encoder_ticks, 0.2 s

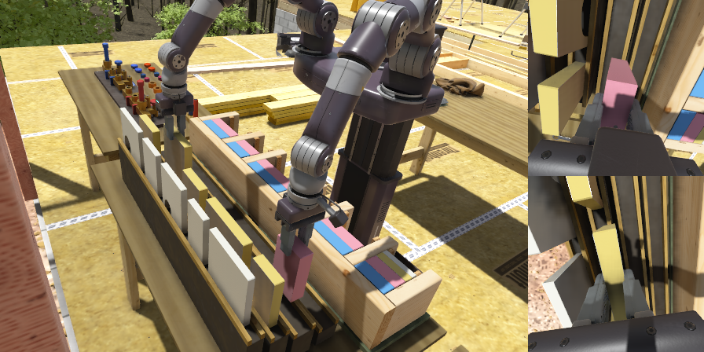R joints -2 54 19 68 -1 39 -88, 549 -174 300, 0 -1 -100, -100 0 0, 23. L joints 19 43 44 59 0 33 -109, 489 335 265, 0 0 -100, -100 0 0, 35. Torso joints 964. Base. Camera 930 782 841, -50 -67 -55, -83 55 10
2028,2657,2269,2827,2041,2487,1052,23,2263,2541,2544,2723,2049,2428,810,35,964,0,0,2048

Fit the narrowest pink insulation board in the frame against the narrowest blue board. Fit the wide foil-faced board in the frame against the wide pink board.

2038,2537,2340,2970,2039,2399,1044,17,2233,2410,2612,2844,2050,2374,840,30,964,0,0,2048
